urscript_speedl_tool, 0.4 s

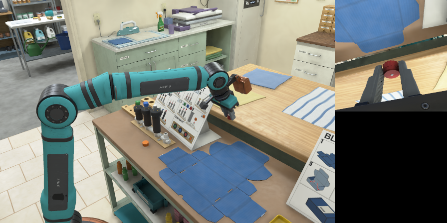R 236 571 956, 36 90 24, -57 0 82, 26. Base. Camera 793, -2 49 87, 100 4 0

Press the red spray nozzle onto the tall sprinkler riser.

speedl(in_tool([0.080, 0.204, -0.075, -0.01, -0.02, -0.02]), a=5)
rq_move(223)
set_base([0.000, 0.000, 0.000])
